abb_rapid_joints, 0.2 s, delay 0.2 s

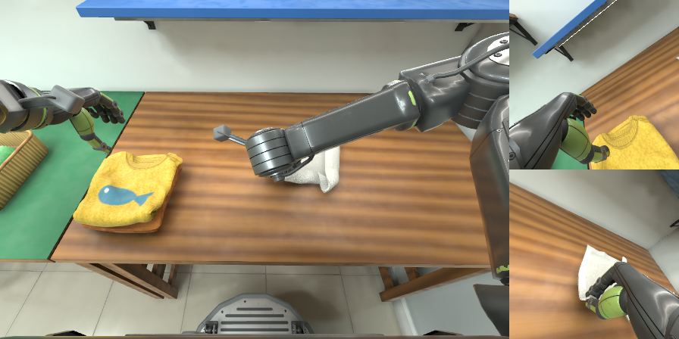R joints 103 17 -112 118 -122 91 -48, 445 -48 51, 9 4 -100, 89 -45 6, 0, tips 16 37 125, 22 50 126, 5 54 125, -12 47 122, -28 49 109. L joints 128 82 -115 131 67 -63 56, 439 299 178, 18 -7 -98, -98 0 -18, 63, tips 15 -8 125, 21 -85 125, 4 -86 125, -12 -86 122, -27 -88 109. Torso joints 304. Base. Head 0 52. Camera 97 2 487, 62 0 -78, 0 -100 0
T_ROB_R: MoveAbsJ [103.2,17.5,-112.1,117.9,-121.9,90.7,-47.7], vmax, fine, tool0;
T_ROB_R: g_MoveTo 0.0;
T_ROB_R: Set_thumb [15.5,37.3,124.8];
T_ROB_R: Set_index [21.6,50.4,125.7];
T_ROB_R: Set_middle [5.2,53.8,125.3];
T_ROB_R: Set_ring [-12.5,47.1,121.6];
T_ROB_R: Set_little [-27.6,49.3,109.4];
T_ROB_L: MoveAbsJ [127.8,82.1,-114.6,131.1,67.0,-63.3,56.4], vmax, fine, tool0;
T_ROB_L: g_MoveTo 62.6;
T_ROB_L: Set_thumb [15.2,-8.0,124.6];
T_ROB_L: Set_index [20.8,-85.4,125.5];
T_ROB_L: Set_middle [4.0,-85.8,125.4];
T_ROB_L: Set_ring [-12.4,-85.9,121.7];
T_ROB_L: Set_little [-27.4,-87.9,109.3];
Set_torso [304.4];
Set_base [0.0,0.0,0.0];
Set_head [-0.1,51.5];

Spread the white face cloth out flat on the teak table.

T_ROB_R: MoveAbsJ [102.1,13.0,-110.7,120.8,-120.7,93.6,-43.0], vmax, fine, tool0;
T_ROB_R: g_MoveTo 0.4;
T_ROB_R: Set_thumb [20.7,79.3,101.1];
T_ROB_R: Set_index [18.5,24.9,112.8];
T_ROB_R: Set_middle [4.8,41.7,119.7];
T_ROB_R: Set_ring [-12.3,46.9,121.1];
T_ROB_R: Set_little [-27.5,49.8,109.4];
T_ROB_L: g_MoveTo 62.3;
T_ROB_L: Set_thumb [15.2,-8.3,124.6];
T_ROB_L: Set_index [20.8,-86.0,125.3];
T_ROB_L: Set_middle [3.9,-85.9,125.2];
T_ROB_L: Set_little [-27.4,-88.1,109.3];
Set_base [-0.1,0.1,0.0];
Set_head [0.1,51.5];
